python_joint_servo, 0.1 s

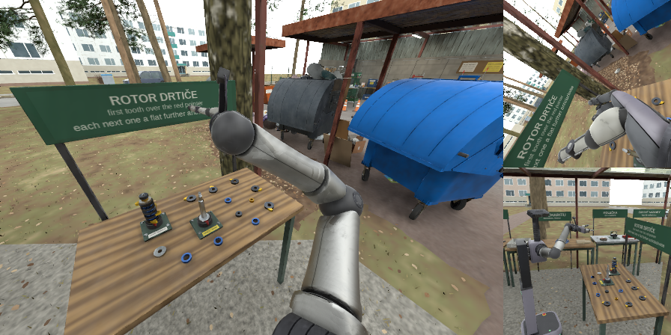R joints 152 81 75 119 44 90 -15, 457 -372 571, 99 -3 10, 0 -94 -34, 61, tips 13 -11 103, 13 89 104, 5 37 62, -9 34 56. Torso joints 817. Base. Head -54 30. Camera 102 -72 665, 51 -70 -50, -81 -59 0
arm.servo_j([2.645, 1.409, 1.311, 2.081, 0.765, 1.564, -0.256])
arm.gripper.move(0.061)
arm.move_thumb(0.013, -0.011, 0.103)
arm.move_index(0.013, 0.089, 0.104)
arm.move_middle(0.005, 0.037, 0.062)
arm.move_ring(-0.009, 0.034, 0.056)
torso.move(0.817)
base.move(0.000, 0.000, 0.000)
head.move(-0.944, 0.523)

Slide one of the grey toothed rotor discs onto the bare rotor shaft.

arm.servo_j([2.644, 1.409, 1.310, 2.080, 0.764, 1.562, -0.256])
arm.move_thumb(0.013, -0.010, 0.103)
arm.move_index(0.014, 0.089, 0.104)
arm.move_middle(0.005, 0.036, 0.062)
base.move(0.023, -0.041, -0.018)
